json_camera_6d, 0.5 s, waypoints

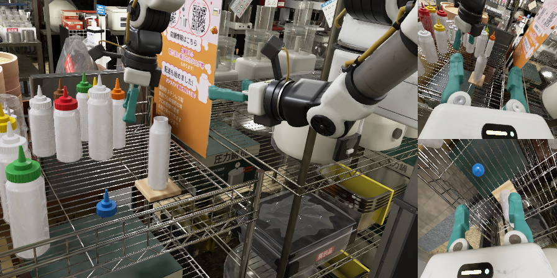R -162 -61 768, -27 89 36, -20 -42 89, 63. L 41 -86 657, -71 -23 67, 71 -22 67, 72. Camera 500, 9 -91 -41
{"right": {"position": [-0.162, -0.061, 0.768], "rotation": [-0.944, -0.164, -0.287, -0.197, -0.417, 0.887], "gripper": 0.063}, "left": {"position": [0.041, -0.086, 0.657], "rotation": [0.007, -0.946, -0.325, 0.708, -0.225, 0.670], "gripper": 0.072}}

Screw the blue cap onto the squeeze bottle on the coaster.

{"right": {"position": [-0.200, -0.042, 0.732], "rotation": [-0.960, 0.030, -0.280, -0.268, -0.408, 0.873], "gripper": 0.063}, "left": {"position": [0.041, -0.087, 0.658], "rotation": [0.012, -0.945, -0.327, 0.715, -0.221, 0.663], "gripper": 0.072}}
